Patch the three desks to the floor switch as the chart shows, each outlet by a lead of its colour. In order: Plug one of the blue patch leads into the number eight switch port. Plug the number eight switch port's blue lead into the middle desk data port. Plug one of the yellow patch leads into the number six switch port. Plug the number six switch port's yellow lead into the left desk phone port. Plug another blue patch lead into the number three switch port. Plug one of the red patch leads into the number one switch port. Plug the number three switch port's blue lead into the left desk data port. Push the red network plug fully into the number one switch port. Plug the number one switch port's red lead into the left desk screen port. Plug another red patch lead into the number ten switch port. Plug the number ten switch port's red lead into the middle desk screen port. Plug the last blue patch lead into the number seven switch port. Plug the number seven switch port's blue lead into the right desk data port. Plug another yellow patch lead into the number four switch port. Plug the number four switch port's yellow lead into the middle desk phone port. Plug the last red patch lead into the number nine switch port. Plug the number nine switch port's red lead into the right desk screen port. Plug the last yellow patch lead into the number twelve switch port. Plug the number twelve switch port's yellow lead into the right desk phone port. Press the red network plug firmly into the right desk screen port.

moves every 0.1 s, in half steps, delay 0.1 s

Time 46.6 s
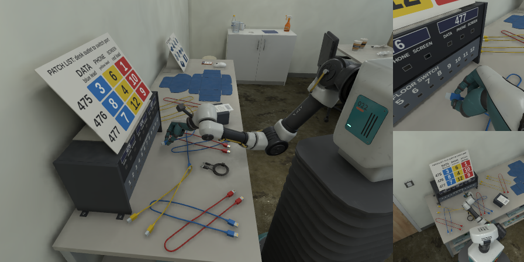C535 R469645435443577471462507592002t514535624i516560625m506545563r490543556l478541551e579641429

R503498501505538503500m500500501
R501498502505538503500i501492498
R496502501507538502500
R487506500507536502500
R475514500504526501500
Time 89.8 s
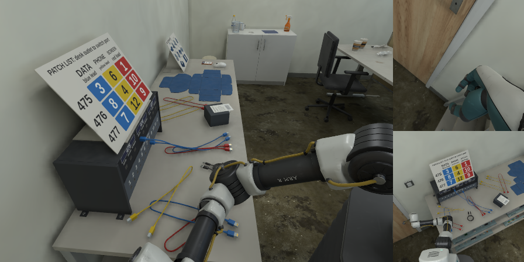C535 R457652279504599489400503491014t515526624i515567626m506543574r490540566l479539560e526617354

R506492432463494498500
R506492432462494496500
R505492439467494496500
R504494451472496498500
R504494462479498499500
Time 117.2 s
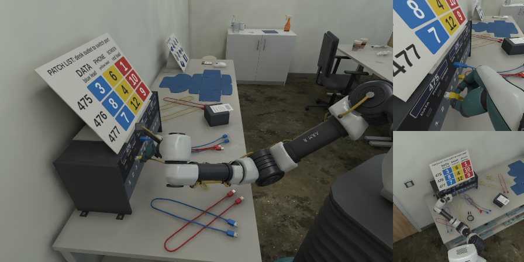C535 R456626387436577505507500600002t516536624i516560625m506545563r490543556l478542551e555625376

hold
R495494497500502500500
R487494498501504498500
R485494498501504498500
R489494499501504498500
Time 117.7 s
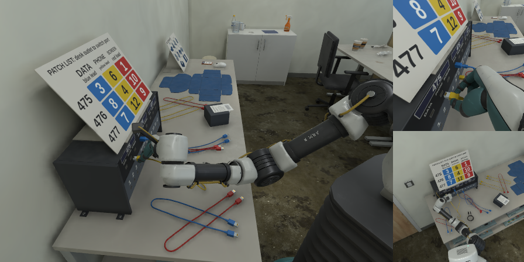C535 R454626387437577506509499600002t516536624i516560625m506545563r490543556l478542551e554624374

R494494500
R494494500
R494496500
R496494499
R498496501t502510497
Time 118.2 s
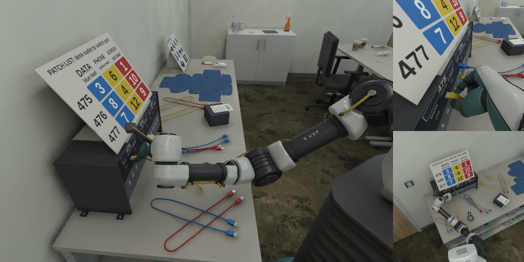C535 R451625387438578507510499599002t516536624i516560625m506545563r490543556l478542551e551621372

Rt503511497i501489496
Rt503514496i502486495
Rt503516494i502484494
Rt504519493i503482493
R498496499500502500500t505527488i505475488
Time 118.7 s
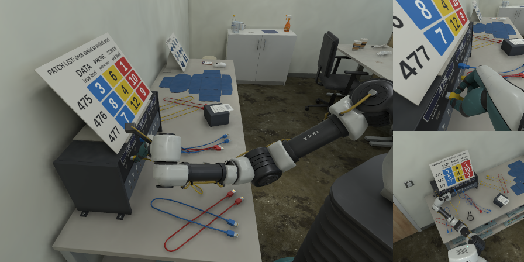C535 R451625387438578507510499599001t516536624i516559625m506545563r490543556l478542551e551621372

R491496496500506500500t505529487i506472487
R484498496500508500500i506472486
R482498497500506500500
R482500497501504502500
R480500497499504502500
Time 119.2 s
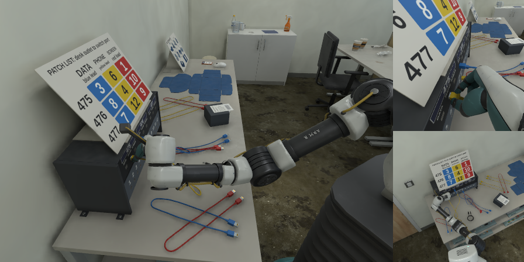C535 R449625387438578510515499599000t516537624i516559625m506545563r490543556l478542551e549617369

R480502497
R480502497
R482502497t505528487i506471486
R482500497
R487500498
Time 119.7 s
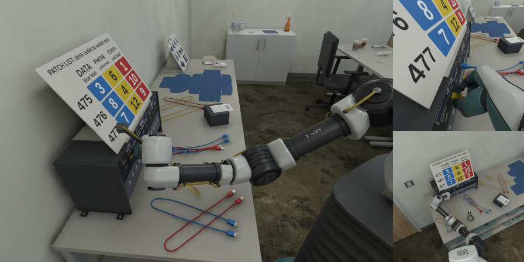C535 R447625387438578511517499599000t512538623i516560625m506545563r490543556l478542551e547615368

R494500500500496500500
R498502499500494500500
hold
hold
R495500497
